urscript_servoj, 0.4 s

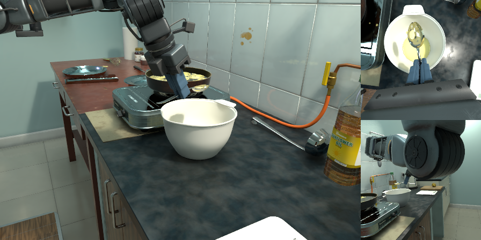R joints 23 102 99 83 -78 -91 55, 701 -538 201, 44 3 -90, 31 -94 12, 7. Torso joints 286. Camera 368 -1147 410, 44 81 -38, 88 -47 1
servoj([0.4051, 1.7739, 1.7314, 1.4495, -1.3624, -1.5940, 0.9529])
rq_move(236)
set_torso([0.286])

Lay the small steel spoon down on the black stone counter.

servoj([0.6658, 1.6993, 1.7433, 1.0541, -1.3167, -1.4875, 1.0876])
rq_move(243)
set_torso([0.285])
